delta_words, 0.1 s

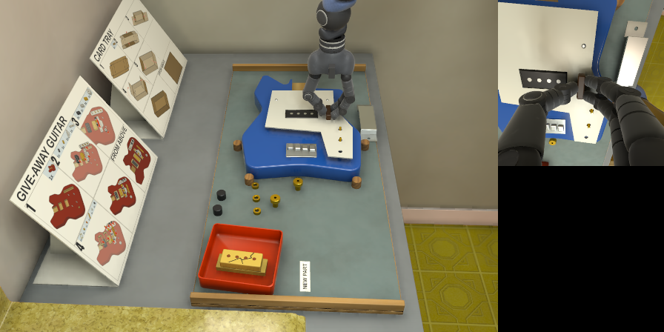R 169 823 1124, 1 100 -1, 100 -1 -7, 7, tips 0 -15 176, 15 14 177, -15 14 177. Base. Camera 911, -3 67 74, 100 5 0

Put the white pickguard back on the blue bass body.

R right 1 down 4 near 1 tipaway 0 close 7t500526487i500479490m500477489 B500500500
